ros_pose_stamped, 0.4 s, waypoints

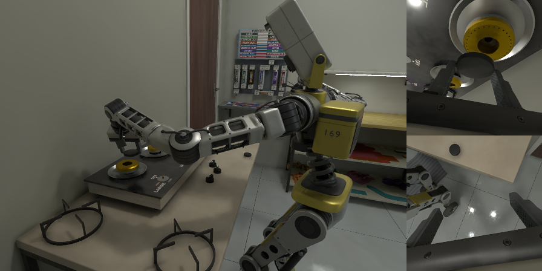R 275 -413 235, 28 38 -88, 81 -59 0, 110. L 565 419 171, 29 -37 -88, 78 63 0, 58. Base. Camera -187 874 517, 61 -73 -32, -77 -64 2
right_pose: {position: {x: 0.2748, y: -0.4128, z: 0.2346}, orientation: {x: -0.866, y: -0.438, z: -0.215, w: 0.109}}
right_gripper: {position: 0.1099}
left_pose: {position: {x: 0.5649, y: 0.4193, z: 0.1707}, orientation: {x: 0.420, y: 0.875, z: -0.105, w: 0.218}}
left_gripper: {position: 0.0583}
base: {forward: 0.0000, left: 0.0000, turn_left: 0.000}

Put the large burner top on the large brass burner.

right_pose: {position: {x: 0.2747, y: -0.4129, z: 0.2346}, orientation: {x: -0.866, y: -0.438, z: -0.215, w: 0.109}}
right_gripper: {position: 0.1100}
left_pose: {position: {x: 0.5722, y: 0.4367, z: 0.1454}, orientation: {x: 0.420, y: 0.875, z: -0.101, w: 0.218}}
left_gripper: {position: 0.0500}
